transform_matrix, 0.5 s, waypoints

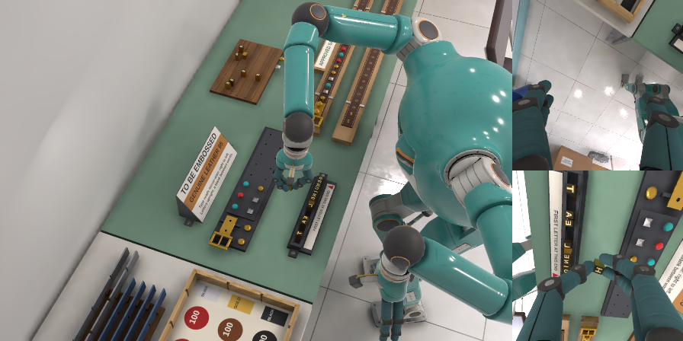R 461 69 96, 3 -2 -100, 98 -21 3, 8, tips 0 -13 145, 12 10 145, -12 13 147. L 330 480 234, 0 0 -100, 0 -100 0, 126, tips 0 75 145, 12 -74 147, -12 -74 147. Base. Camera 634 978 1394, -5 -60 -80, -100 9 0
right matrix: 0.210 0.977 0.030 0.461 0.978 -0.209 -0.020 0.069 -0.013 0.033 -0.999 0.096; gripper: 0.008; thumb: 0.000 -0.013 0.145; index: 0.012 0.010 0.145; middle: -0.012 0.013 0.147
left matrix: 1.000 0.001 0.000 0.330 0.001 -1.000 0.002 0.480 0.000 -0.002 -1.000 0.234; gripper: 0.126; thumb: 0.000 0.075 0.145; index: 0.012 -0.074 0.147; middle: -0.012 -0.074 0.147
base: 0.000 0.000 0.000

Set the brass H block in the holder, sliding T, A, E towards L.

right matrix: -0.017 0.999 0.036 0.455 1.000 0.017 -0.010 0.201 -0.011 0.036 -0.999 0.065; gripper: 0.000; thumb: 0.000 -0.010 0.144; middle: -0.012 0.009 0.145
left matrix: 1.000 0.001 0.001 0.330 0.001 -1.000 0.000 0.480 0.001 0.000 -1.000 0.234
